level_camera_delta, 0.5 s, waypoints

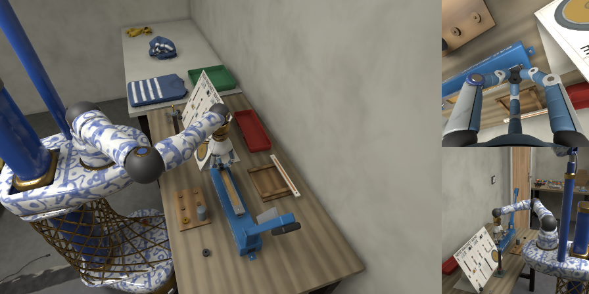R -17 777 709, 0 100 -1, 63 1 78, 19, tips 0 -18 145, 15 9 146, -16 8 146. Base. Camera 1642, -2 69 72, 100 2 0

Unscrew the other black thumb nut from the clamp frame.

R500500500499382501485t500510495i484490491m517493491 B500500500
